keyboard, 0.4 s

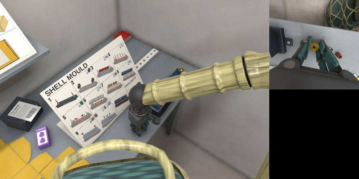R 22 759 398, 0 100 0, -72 0 -69, 25. Camera 778, 0 78 63, 100 0 0

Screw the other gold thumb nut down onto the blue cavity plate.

> r23 q3 x8
